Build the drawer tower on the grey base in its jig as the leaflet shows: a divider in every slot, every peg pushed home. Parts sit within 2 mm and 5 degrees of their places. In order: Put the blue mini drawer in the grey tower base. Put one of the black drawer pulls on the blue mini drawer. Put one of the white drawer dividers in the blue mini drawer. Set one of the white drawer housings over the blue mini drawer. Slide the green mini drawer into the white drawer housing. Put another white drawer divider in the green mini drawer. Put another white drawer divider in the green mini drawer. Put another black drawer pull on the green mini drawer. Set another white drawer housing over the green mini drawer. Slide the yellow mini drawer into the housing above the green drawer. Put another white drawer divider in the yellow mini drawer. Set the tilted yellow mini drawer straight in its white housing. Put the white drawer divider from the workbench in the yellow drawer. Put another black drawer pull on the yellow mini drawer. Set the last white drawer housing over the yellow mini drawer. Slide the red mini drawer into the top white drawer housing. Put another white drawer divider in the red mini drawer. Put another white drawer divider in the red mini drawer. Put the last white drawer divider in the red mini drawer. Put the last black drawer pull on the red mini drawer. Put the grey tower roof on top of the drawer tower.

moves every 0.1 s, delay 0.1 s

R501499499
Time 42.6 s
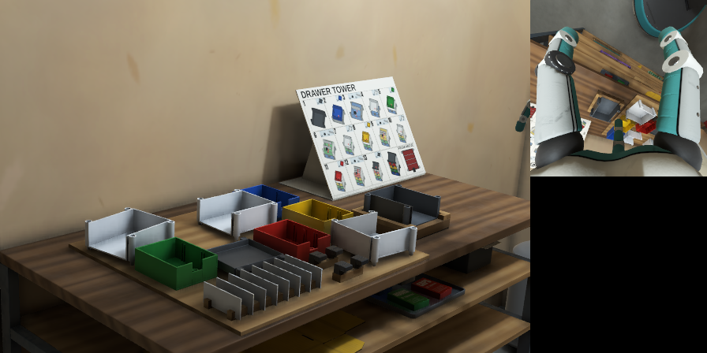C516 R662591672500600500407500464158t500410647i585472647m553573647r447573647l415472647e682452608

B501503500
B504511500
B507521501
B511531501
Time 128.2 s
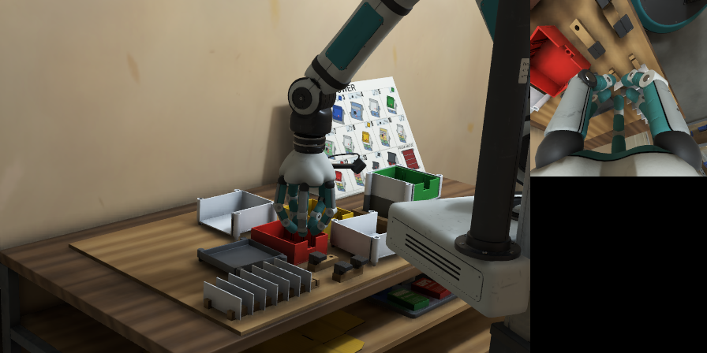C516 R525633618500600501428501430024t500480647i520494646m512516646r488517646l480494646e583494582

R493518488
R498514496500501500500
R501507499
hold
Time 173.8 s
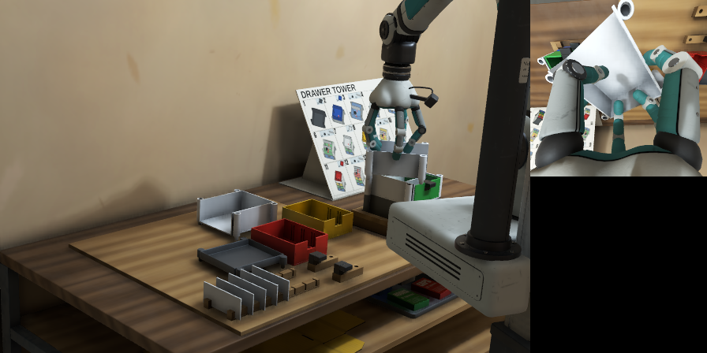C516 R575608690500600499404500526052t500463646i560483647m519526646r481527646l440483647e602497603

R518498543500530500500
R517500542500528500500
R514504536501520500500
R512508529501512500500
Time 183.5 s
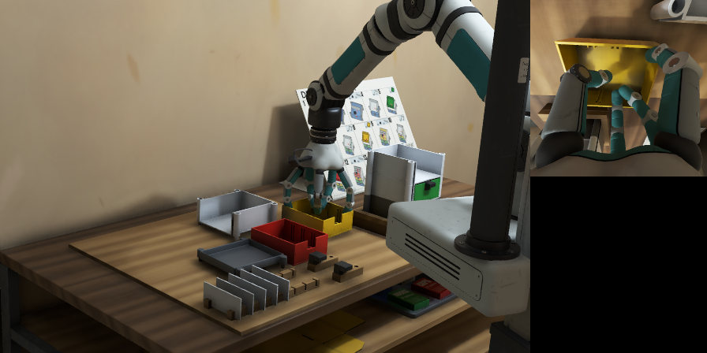C516 R538646700500600500512500599013t500471646i565482648m506504645r494504645l435481648e579526627

R502454499
R505449499
R510449498499500500500
R519453496498500501500
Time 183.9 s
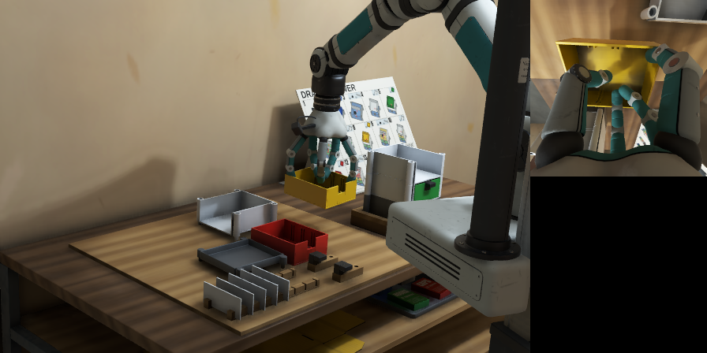C516 R540626700500600500512500599013t500471646i565482648m506504645r494504645l435481648e583517621

R528457495
R535461495499500501500
R538465495499500501500
R542469501498500501500
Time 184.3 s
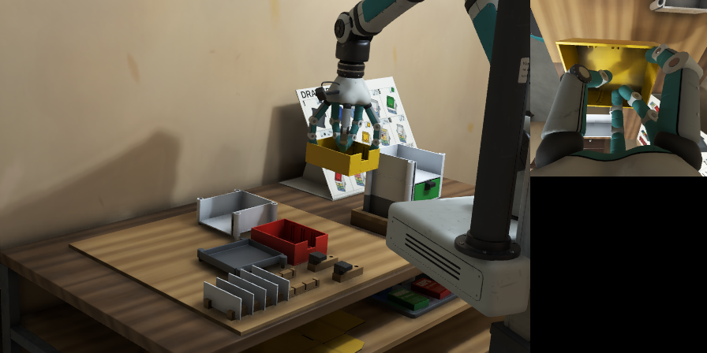C516 R552608698498600499512502599013t500471646i565482648m506504645r494504645l435481648e591507613

R544474508
R544482516499500501500
R544488522499500501500
R543494527498500500500
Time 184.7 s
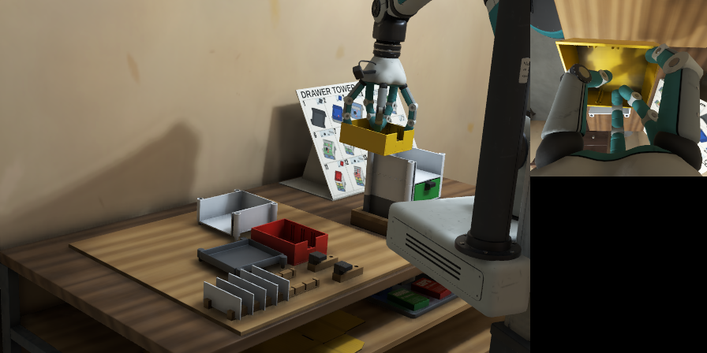C516 R571598703496600497512504599013t500471646i565482648m506504645r494504645l435481648e600503611

R541499529
R534504525499501501500
R527508519
R516511511
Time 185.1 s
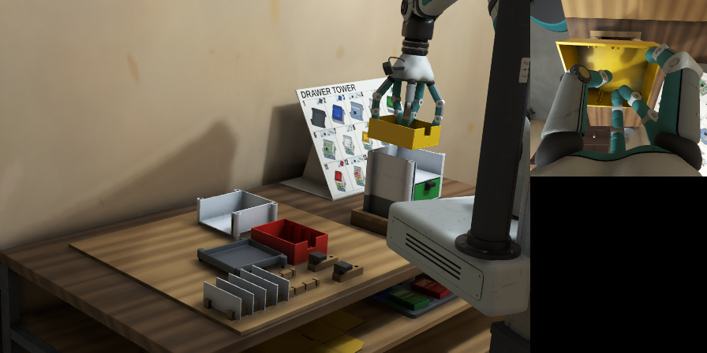C516 R587599715495600494513506599013t500471646i565482648m506504645r494504645l435481648e605508620

R507510504
R502505500
hold
R500499499
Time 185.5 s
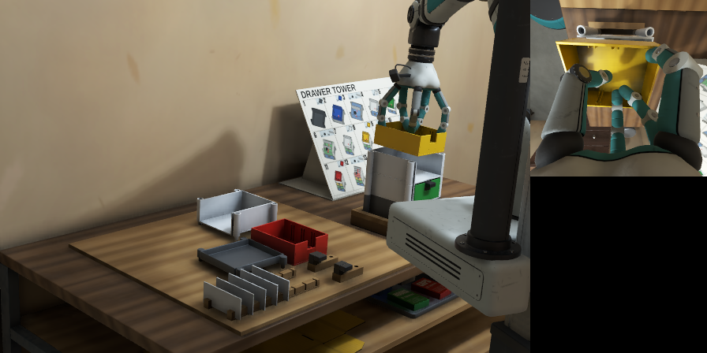C516 R590603717495600495513506599013t500471646i565482648m506504645r494504645l435481648e607511623

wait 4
R500499499
hold
hold
hold
R501500499499499500500
R501502499497499500500
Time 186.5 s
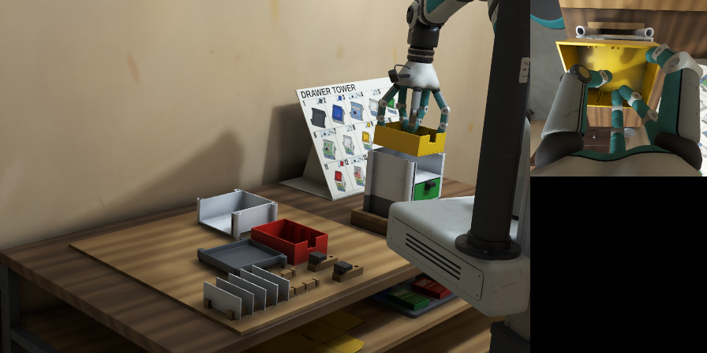C516 R590603717495600495513506599013t500471646i565482648m506504645r494504645l435481648e607511623

R501504499496499501500
R500505498497499501500
R501505499
R501504499
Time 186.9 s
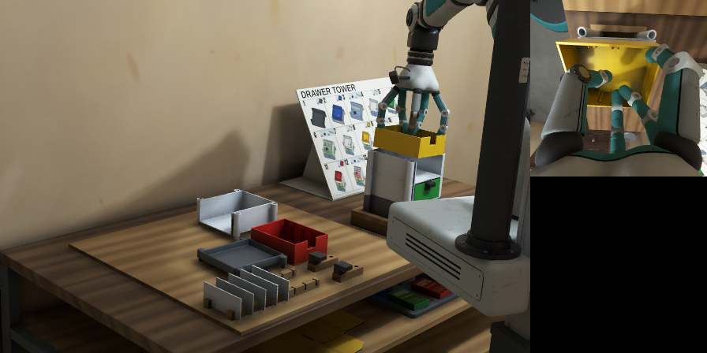C516 R590605717494599490511510599013t500471646i565482648m506504645r494504645l435481648e607514626

R502502500
R502500501500500499500
R502500500501500498500
R499502498503500498500
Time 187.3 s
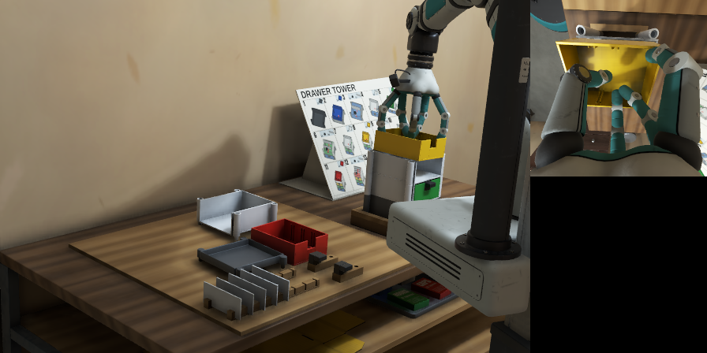C516 R591606717495599490511511599013t500471646i565482648m506504645r494504645l435481648e606515626

R498502497504500497500
R498503497503500497500
R499503499
R500504499
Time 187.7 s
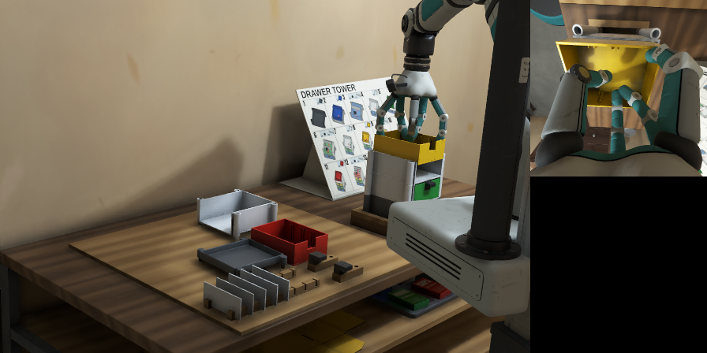C516 R590608717499600494511506599013t500471646i565482648m506504645r494504645l435481648e605513624

R501504499
R501504499
R501504499
R500505499
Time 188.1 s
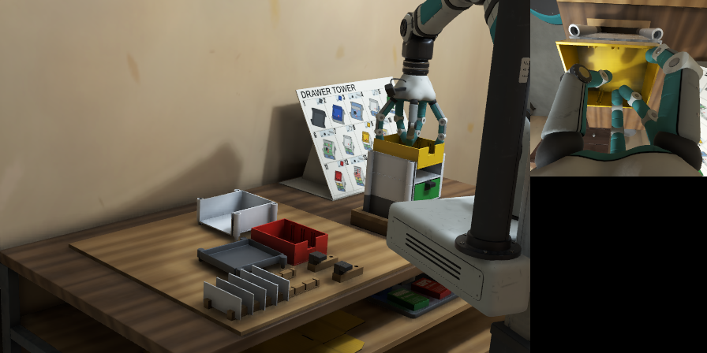C516 R590610717499600495511505599013t500471646i565482648m506504645r494504645l435481648e605513625

R500505499
R501505499
R501504499
R501504499
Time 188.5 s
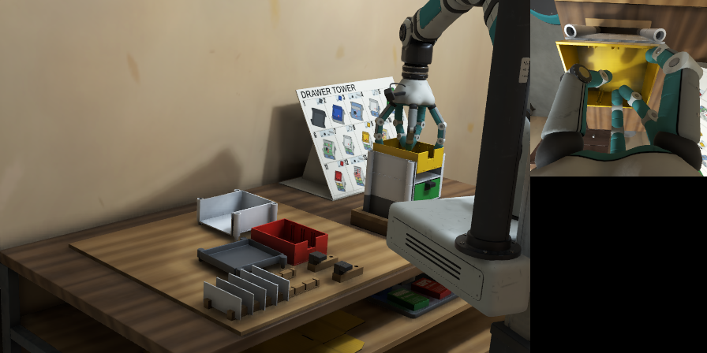C516 R590613717499600495511505599013t500471646i565482648m506504645r494504645l435481648e605514626

R500504499
R500505500
R500504500
R500503500
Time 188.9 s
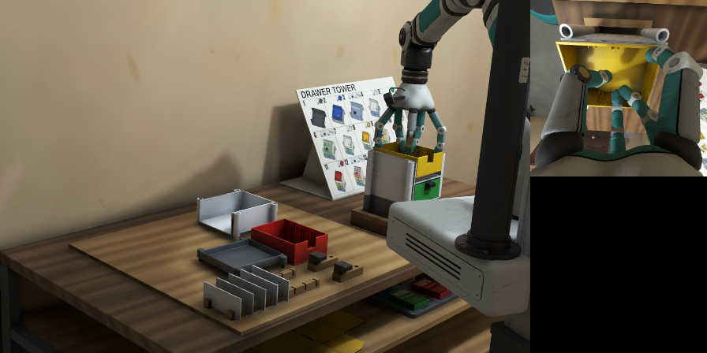C516 R590615717499600495511506599013t500471646i565482648m506504645r494504645l435481648e605515626

R499503500
R499503501
R500502500
R501502500
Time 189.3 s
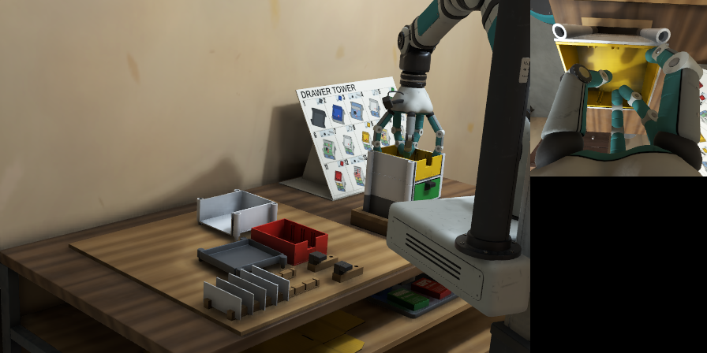C516 R589617717499600494511506599013t500471646i565482648m506504645r494504645l435481648e604516627

hold
hold
R500499499i486501499l514502499
Ri483501500l517502500
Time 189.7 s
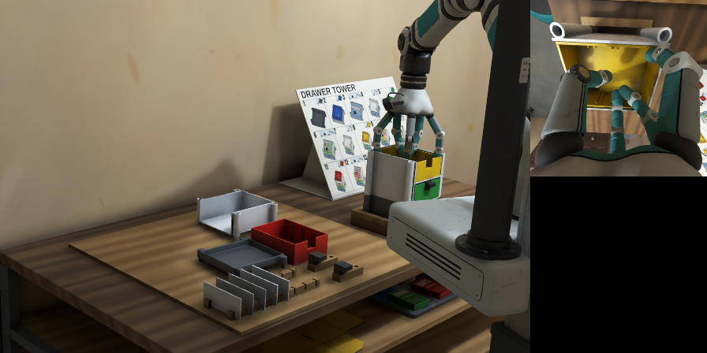C516 R589618717499600495511506599013t500471646i565482648m506504645r494504645l435481648e605516628

Ri484501500l517502500
R501500499
hold
hold
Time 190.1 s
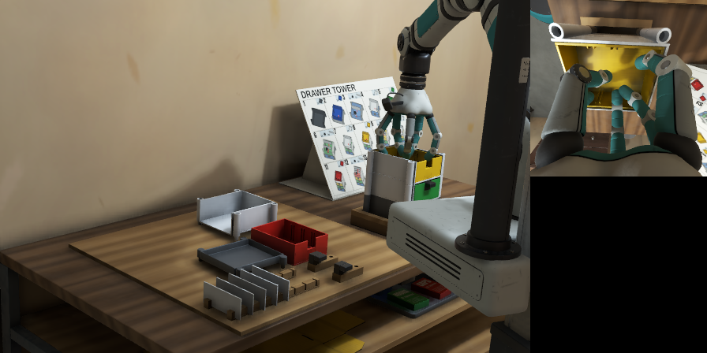C516 R589618718499600495511505599013t500471646i549483648m506504645r494504645l452483648e604516628

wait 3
R500489499t500503500i495503499m506512501r494512501l504503499
R499478498500499500500t500505500i492504499l508504499
R495468490501491500500i490504499l510504499
R489466480501482500500t500505500i490504500l511504500
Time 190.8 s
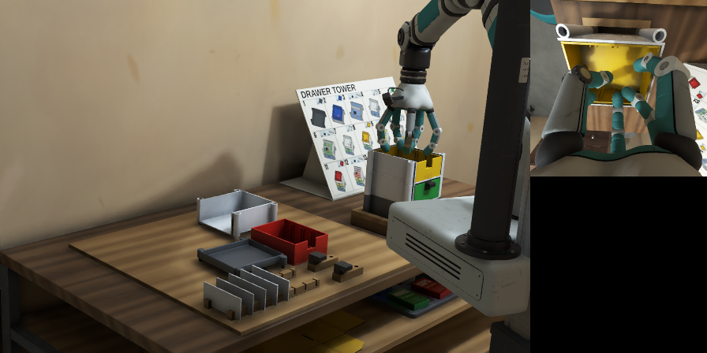C516 R589614717499600495511505599021t500474647i544485647m510512645r491512646l456485647e605515626

R480478467500477500500t500504500i489504500m501502501l511504500
R474493459500475500500i489504500l511504500
R472500456500475500500i489504500l511504500
R472501455500475500500i489504500l511503500
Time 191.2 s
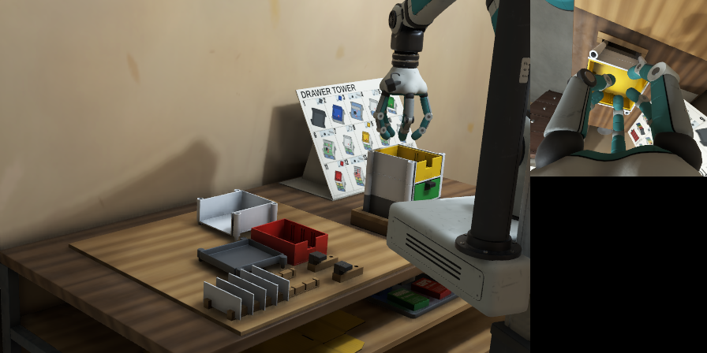C516 R581604704501600496478504597025t500479646i532490647m512517647r488516646l469490647e602504614

R472502455500475500500t500503499i497501498m497497498r502497498l503501498
R472504455500475500500t500508497i491502495m493491495r507491495l508502495
R471506456500476501500t500499500i497501500m500501500r500501500l503501500
R471508457500476501500t500499500i498500500m500499500r500501500l502501500
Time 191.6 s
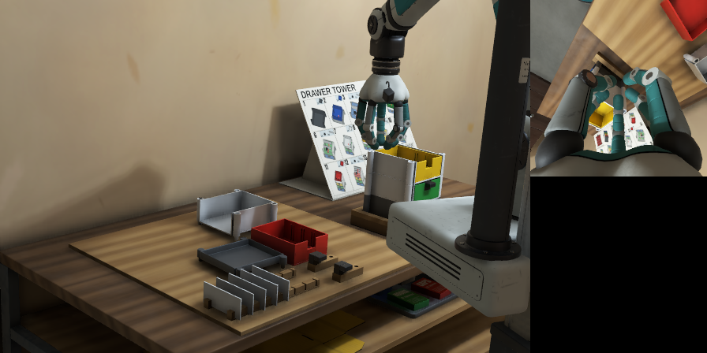C516 R568606684503600498442504582017t500483645i522493645m510513645r490513644l478493645e599497601

R472510457500475501500t500496502i500500502m504505502r496505503l500500502
R472512457500475501500r498503502
R472514458499475501500
R472514459499475501500
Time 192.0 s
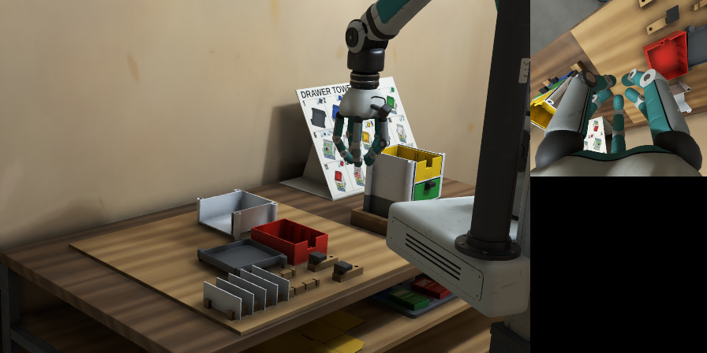C516 R554611665503600499416502554023t500480647i520493646m512516646r489516646l480494646e597493592

R472514459500475501500
R472514458500475501500
R472514458500475501500
R471514459499476501500
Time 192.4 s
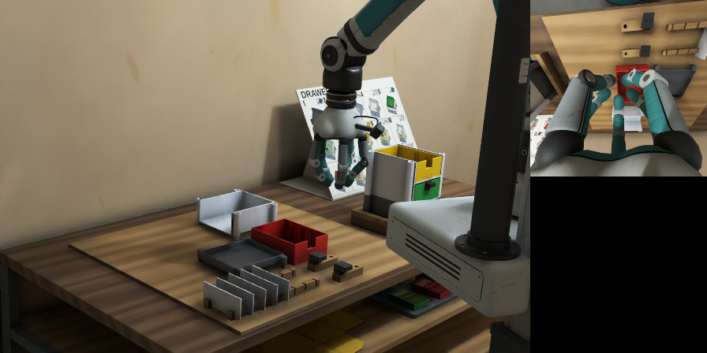C516 R541618646502600500402502517025t500480647i520493646m512517646r488516646l480494646e593492586

R472514459499476501500
R472514459500475501500
R472514459499475501500
R472514458499475501500
